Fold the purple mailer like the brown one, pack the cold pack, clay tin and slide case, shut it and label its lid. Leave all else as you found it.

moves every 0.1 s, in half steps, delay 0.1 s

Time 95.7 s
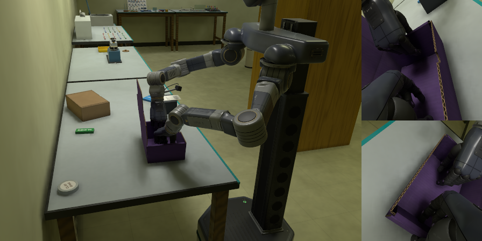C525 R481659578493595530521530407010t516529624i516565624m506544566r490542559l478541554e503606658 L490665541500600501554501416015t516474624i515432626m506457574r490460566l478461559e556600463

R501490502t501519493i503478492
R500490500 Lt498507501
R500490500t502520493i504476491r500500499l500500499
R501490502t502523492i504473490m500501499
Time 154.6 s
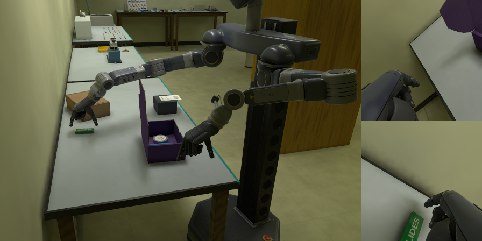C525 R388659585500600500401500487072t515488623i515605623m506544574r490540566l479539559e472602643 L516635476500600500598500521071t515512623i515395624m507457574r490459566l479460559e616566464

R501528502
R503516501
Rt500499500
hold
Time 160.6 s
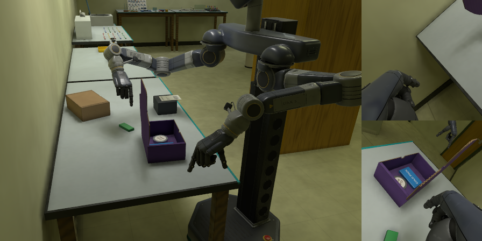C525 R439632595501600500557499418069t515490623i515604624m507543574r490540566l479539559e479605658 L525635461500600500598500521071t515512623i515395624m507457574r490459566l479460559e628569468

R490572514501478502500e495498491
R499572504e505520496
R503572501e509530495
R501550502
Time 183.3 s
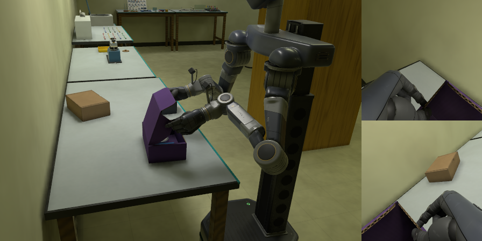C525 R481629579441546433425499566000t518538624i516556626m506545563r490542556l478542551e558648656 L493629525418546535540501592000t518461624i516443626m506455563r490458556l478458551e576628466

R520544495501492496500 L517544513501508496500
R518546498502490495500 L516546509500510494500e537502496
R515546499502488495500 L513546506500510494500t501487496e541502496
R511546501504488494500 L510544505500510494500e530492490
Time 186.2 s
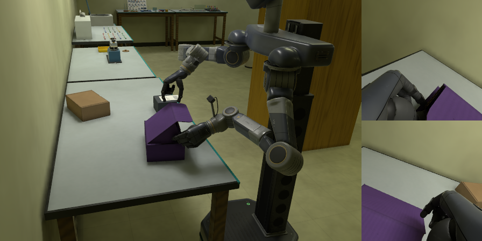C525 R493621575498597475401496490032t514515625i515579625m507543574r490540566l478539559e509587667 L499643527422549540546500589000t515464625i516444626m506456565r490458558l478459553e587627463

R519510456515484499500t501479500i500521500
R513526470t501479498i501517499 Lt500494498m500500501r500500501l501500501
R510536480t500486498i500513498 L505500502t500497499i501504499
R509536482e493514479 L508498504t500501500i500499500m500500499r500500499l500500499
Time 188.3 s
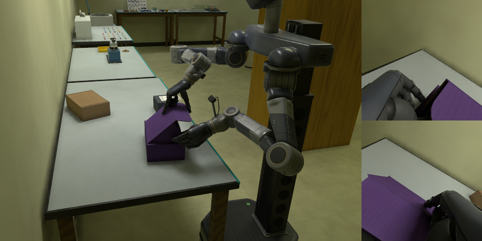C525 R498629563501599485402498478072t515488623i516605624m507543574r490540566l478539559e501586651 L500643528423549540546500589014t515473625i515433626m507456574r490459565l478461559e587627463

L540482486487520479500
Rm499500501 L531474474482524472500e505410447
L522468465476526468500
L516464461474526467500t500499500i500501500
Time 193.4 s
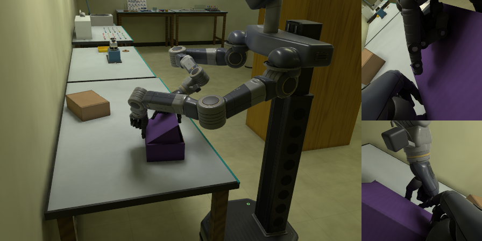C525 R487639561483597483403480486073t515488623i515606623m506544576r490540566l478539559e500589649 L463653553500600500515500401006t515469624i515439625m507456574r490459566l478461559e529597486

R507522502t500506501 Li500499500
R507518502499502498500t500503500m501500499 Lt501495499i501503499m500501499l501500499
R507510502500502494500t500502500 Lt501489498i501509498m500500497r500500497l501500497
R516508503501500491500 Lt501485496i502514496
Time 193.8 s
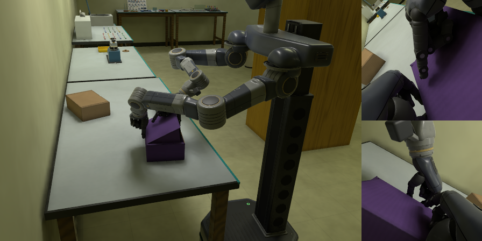C525 R488642561483597483403481486069t515491623i515606623m506544574r490540566l478539559e500591649 L463653553500600500514500401006t515468623i516439624m507456574r490459566l479461559e529597486

R523510505502500493500t500502500m500499501 Li502511496m500500497r500500497
R522516503501500496500 Lt501496499i501505499m500500497r500500497l501500498
R515522501e501508497 Lt499510503i498490503m499501503r500500502l500500502
R509524501t500498501 Lr500499503l500500502
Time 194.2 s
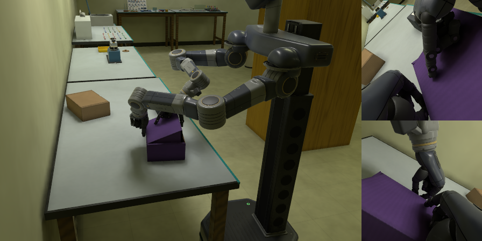C525 R491645562488598484402486486069t515491623i515606623m506544574r490540566l478539559e501593649 L463653553500600500514500401000t516459621i517447622m507456570r490460562l479461556e529597486

R506526500i500498501
R502524499t500499500 Lm500500501r500500502l500500502
R500520500i501494502
R500516500t500499500 Li500499500
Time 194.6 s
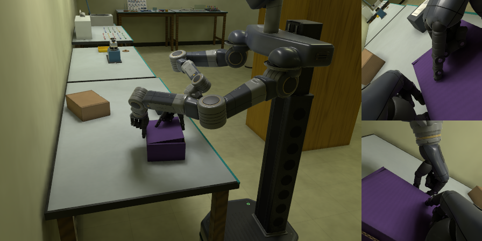C525 R492648562487598483402485486072t515489623i515609622m506543574r490540566l478539559e501595649 L463653553500600500514500401005t515468624i515439625m506457574r490459565l479461559e529597486

R502512499i501495502
R503512501t499500500
Ri500494502
hold
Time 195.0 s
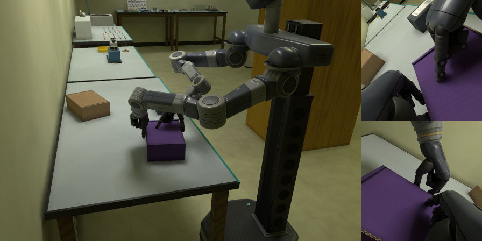C525 R492650562487598483402484486073t515487623i515608623m506543574r490540566l478539559e501596649 L463653553500600500514500401006t515469624i516438625m506457574r490459566l479461560e529597486

R502508499i500494502
Ri500493502
hold
Rt501501500
Ri501493502
Ri501492502
hold
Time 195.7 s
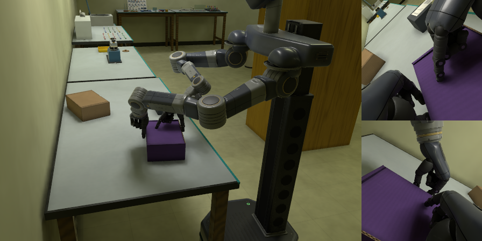C525 R491650562486598483402484486072t515488622i515607623m506543574r490540566l478539559e501596649 L463653553500600500514500401006t515469624i516438625m506457574r490459566l479461560e529597486

Ri500490503
Rt500502500i500488504
Rt500503500i500486504
Rt500504501i500485504
Rt500504501
hold
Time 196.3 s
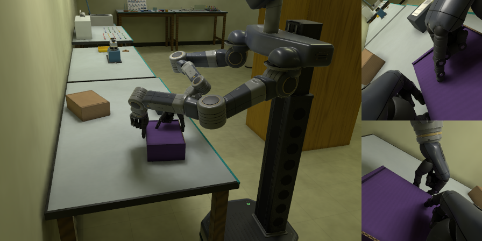C525 R491650562486598483402484486071t516489622i515606623m506543574r490540566l478539559e501596649 L463653553500600500514500401006t515469624i516438625m506457574r490459566l479461560e529597486

hold
hold
hold
Rt500504501
Ri501486503
hold
hold
hold
Rt499504501
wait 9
Ri500486504
hold
hold
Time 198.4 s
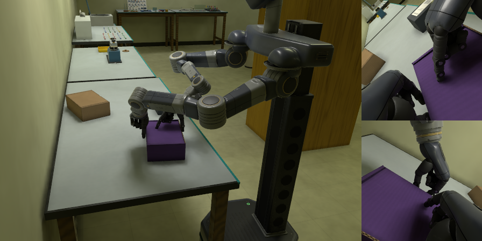C525 R491650562486598483402484486070t515489623i515606624m506543574r490540566l478539559e501596649 L463653553500600500514500401006t515469624i516438625m506457574r490459566l479461560e529597486

hold
Rt499503500
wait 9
Rt500503501
hold
hold
hold
hold
hold
hold
hold
hold
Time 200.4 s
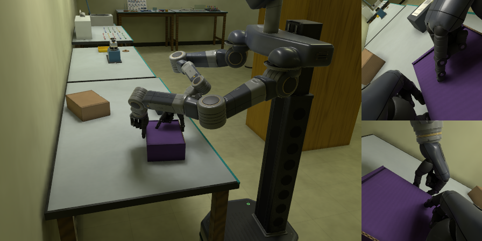C525 R491650562486598483402484486070t515489623i515605624m506543574r490540566l478539559e501596649 L463653553500600500514500401006t515469624i516438625m506457574r490459566l479461560e529597486

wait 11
Ri501486503
hold
Re508524504
Re518556511
Re527574512
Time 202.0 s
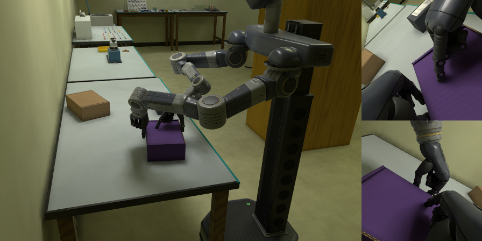C525 R491650562486598483402484486070t515489623i515605624m506543574r490540566l478539559e502597649 L463653553500600500514500401006t515469624i516438625m506457574r490459566l479461560e529597486

Re532576508
Re537576504
Rt499503500e540574501
Re543572496
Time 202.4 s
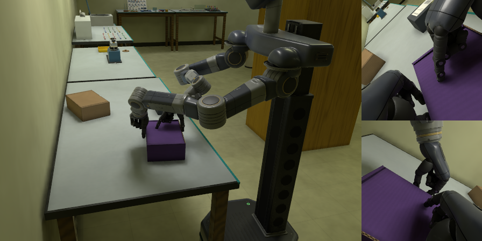C525 R491650562487598483402484486070t515489623i516605623m506543574r490540566l478539559e508613651 L463653553500600500514500401006t515469624i516438625m506457574r490459566l479461560e529597486

Re545570491
Re545564489
Ri500486504e531542491
Rt499503501
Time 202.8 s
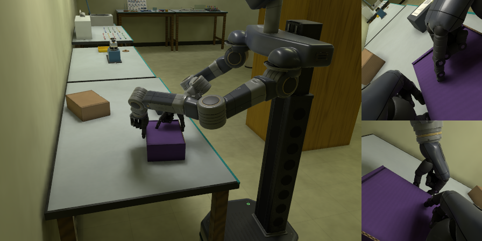C525 R492650562486598483402484486070t515489622i516606623m506543574r490540566l478539559e517627650 L463653553500600500514500401006t515469624i516438625m506457574r490459566l479461560e529597486

hold
hold
Ri500486503
hold
hold
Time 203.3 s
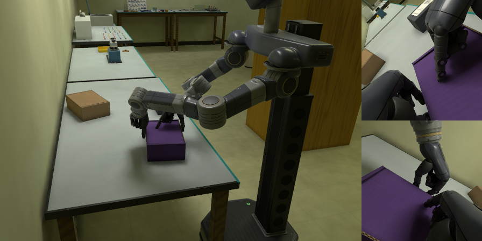C525 R491650562486597483402484486070t515489622i515605624m506543574r490540566l478539559e519629649 L463653553500600500514500401006t515469624i516438625m506457574r490459566l479461560e529597486

hold
hold
hold
hold
hold
hold
hold
Rt500503500
hold
Rt500503501
Rt500504501
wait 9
Rt499504501
hold
hold
hold
hold
hold
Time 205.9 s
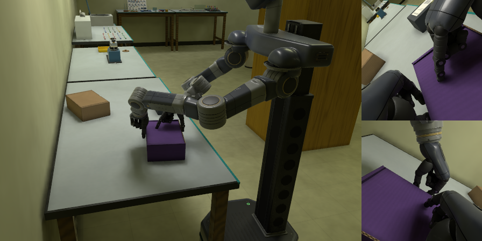C525 R491650562486598483402484486071t515488623i515605624m506543574r490540566l478539559e519629649 L463653553500600500514500401006t515469624i516438625m506457574r490459566l479461560e529597486

hold
Rt500503501
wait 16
Rt499504500
hold
hold
hold
hold
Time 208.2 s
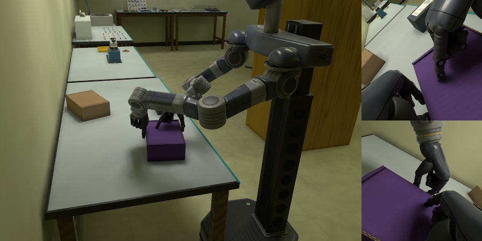C525 R492650562486598483402484486070t515490622i515605623m506543574r490540566l478539559e519629649 L463653553500600500514500401006t515469624i516438625m506457574r490459566l479461560e529597486

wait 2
R505482502i501486504 L497478497
R506454506t499510503i500483504 L492452494e491470503
R506438506t500507503i500486501 L494432489e494458496
R506440506t500505502i499494499 L503426478t500501500
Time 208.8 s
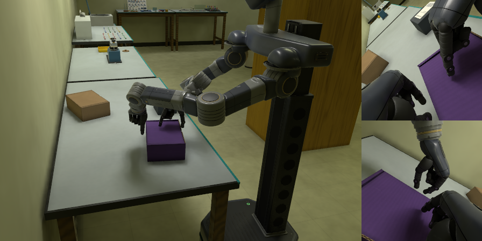C525 R492644563488598483402486486057t514495624i516591627m506543574r490540566l478539559e517628648 L462646552500600500514500401006t515469624i516438625m506457574r490459566l479461560e528594486

R505462502t501499500i500497498 L514446442500494500500
Rt501497500i500495499 L519474409500488500500i499498500
R502498499t500497499i500492499 L522490393500486500500t500501500e548498437
Ri500489500 L522490393500486500500t500501500e548496443
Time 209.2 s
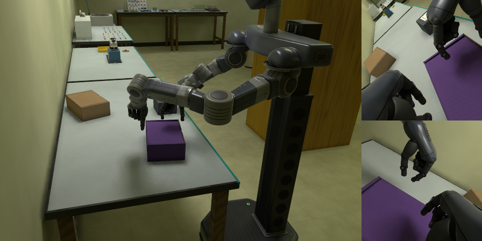C525 R493637563489598483402486486054t515494625i515583626m506543574r490540566l478539559e514625645 L464636537500600500520500402007t515469624i515437625m506457574r490459566l479461560e533589477

Rt500498500i500488500 L522490393500486500500e551494446
Rt500498500i500488500 L523490395499486498500t501501500i500498500
Rt500517502i501489498m500500499r500500499l501500499 L521490395499486498500
Rt500504500i500497500m500501500r500500501l501500500 L521490395500486500500t500502500i500498500e543496466
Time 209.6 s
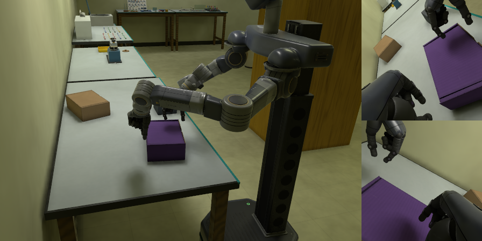C525 R493637563489598483402486486048t515493624i515568625m506543574r490540566l478539559e514625646 L468634514500600500531500405009t515471624i515436625m506457574r490459566l479461560e544588465

Rt500509499i499500500r500500501 L521490394500486500500e545494470
Rt500504499i499501501r500500501 L521488394498486501500i500498500e542496475
Rt500508499 L521490395498486501500t500501500e535496479
Rt500511500 L521492402499486498500e526494485
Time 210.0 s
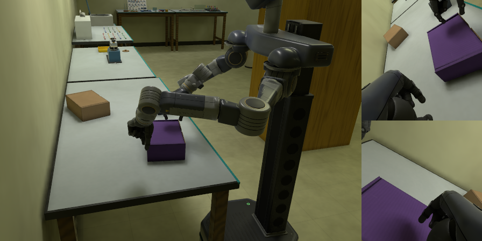C525 R493637563489598483402486486035t515505625i515567625m507544574r490540566l479539559e514625646 L472632490499600500541500409012t515472624i515434625m506457574r490459566l479461560e555588457

Rt500512500 L513492440
Rt500513500
Rt500513500 L501498504498500501500
Rt500507499i501493498r500500499
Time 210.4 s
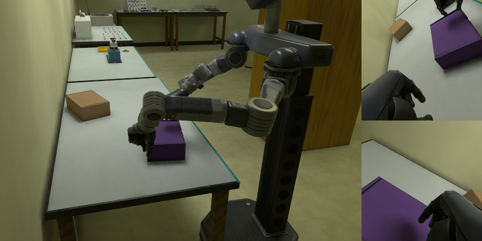C525 R493637563489598484402486486021t515519625i515566626m507544574r490540566l479539559e514625646 L474631479500600500545500411012t515473624i516434625m506457574r490459566l479461560e559587455

Rt501518495i503480493m500500497r500500497l500500498
Rt500502500i500499500m499500500r500499500l499500500
Rt501509498i501496499m500500499r500500499l500500499
Rt499495502i498513503m500500502r500500502l500500501 L501498504
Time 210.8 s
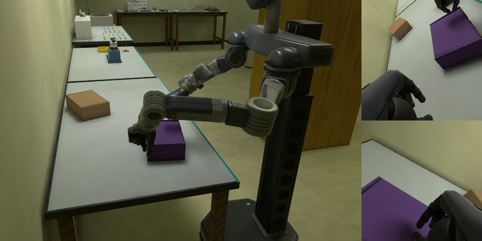C525 R493637563489598483402486486004t515531623i516557623m506544573r490540565l478539559e514625646 L474631479500600500545500411012t515473624i516434625m506457574r490459566l479461560e559587455

Ri499508502
Rr500500501 L501498504
hold
hold
B500500499
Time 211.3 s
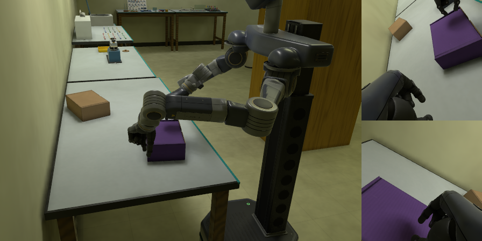C525 R493637563489598483402486486012t515528624i515566626m506544575r490540566l479539559e514625646 L474631479500600500545500411012t515473624i516434625m506457574r490459566l479461560e559587455

B495500491
B486500475
B476501458
B469502446
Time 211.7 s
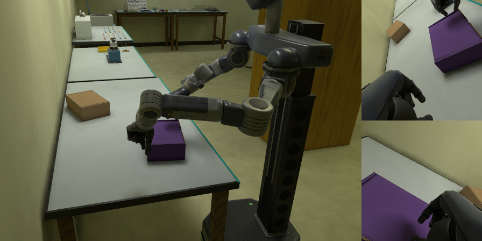C525 R495638569488598484401487491012t515528624i515566626m506544575r490540566l479539559e518625649 L472632486500600500541500409012t515473624i516434625m506457574r490459566l479461560e558587457

B465502438
B464502435
B465502438
B470502446
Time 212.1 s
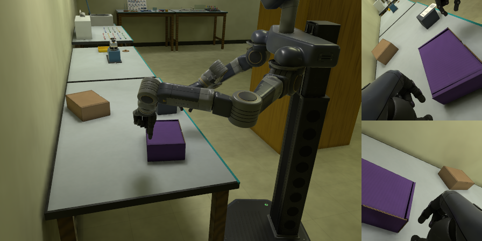C525 R512637591485598487401486509012t515528624i515566626m506544575r490540566l479539559e547625665 L474631514500600500523500403012t515473624i516434625m506457574r490459566l479461560e551587468

B477501459
B486501475
hold
hold
